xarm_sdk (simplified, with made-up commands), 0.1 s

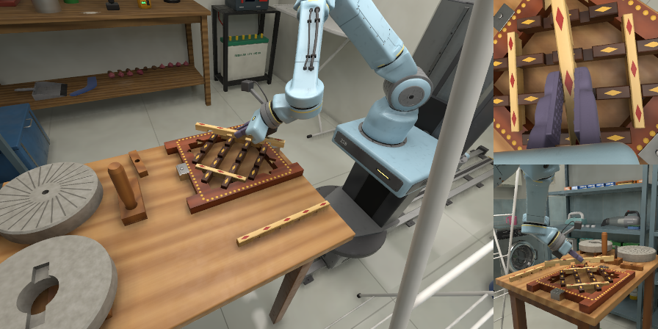R 601 -77 105, 57 -50 -65, -66 -75 0, 11. Base. Camera 854 411 492, -36 -63 -68, -89 45 6
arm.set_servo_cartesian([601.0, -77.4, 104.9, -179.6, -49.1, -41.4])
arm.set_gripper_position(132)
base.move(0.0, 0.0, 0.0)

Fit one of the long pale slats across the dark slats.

arm.set_servo_cartesian([602.2, -95.1, 100.9, -180.3, -49.4, -44.5])
arm.set_gripper_position(4)
